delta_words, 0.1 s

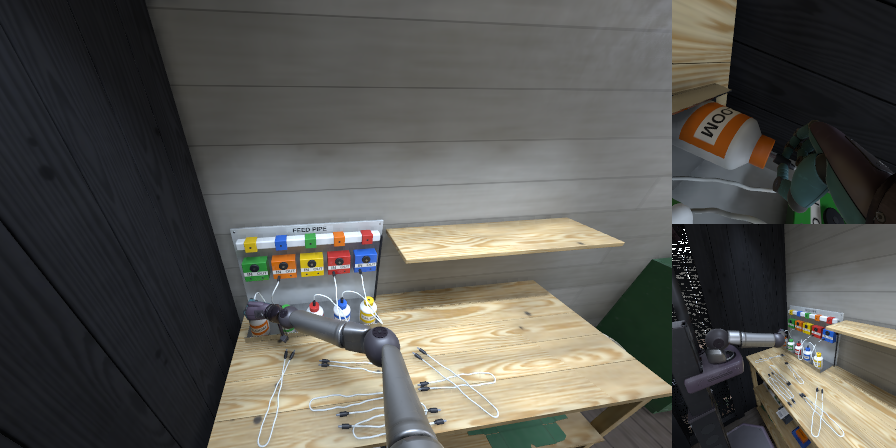R -345 760 685, -36 34 87, -92 -1 -38, 0, tips 18 36 106, 19 57 108, 7 45 62, -10 43 56, -22 42 51. Base. Camera 930, 0 47 88, 100 0 0

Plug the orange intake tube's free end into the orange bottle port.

R right 2 down 3 near 2 tipnear 1 tipleft 1 close 1t503522486i505476482m500500500r500499500l501499501 B500500500
